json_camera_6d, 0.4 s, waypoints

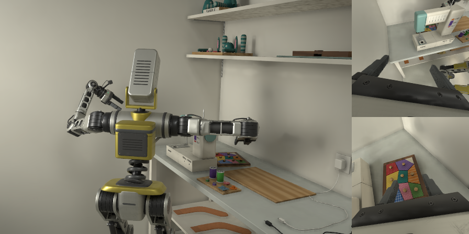R 390 152 2159, -10 45 89, 99 1 11, 64. L -344 -72 2266, 79 55 27, 4 40 -92, 110. Base. Camera 646, 3 -98 -17
{"right": {"position": [0.390, 0.152, 2.159], "rotation": [-0.039, -0.891, 0.453, 0.994, 0.010, 0.107], "gripper": 0.064}, "left": {"position": [-0.344, -0.072, 2.266], "rotation": [0.614, -0.734, -0.290, 0.039, 0.395, -0.918], "gripper": 0.110}, "base": [0.000, 0.000, 0.000]}

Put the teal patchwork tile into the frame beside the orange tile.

{"right": {"position": [0.428, 0.130, 2.103], "rotation": [-0.039, -0.895, 0.444, 0.994, 0.009, 0.106], "gripper": 0.080}, "left": {"position": [-0.344, -0.071, 2.266], "rotation": [0.614, -0.734, -0.290, 0.039, 0.395, -0.918], "gripper": 0.110}, "base": [0.000, 0.000, 0.000]}
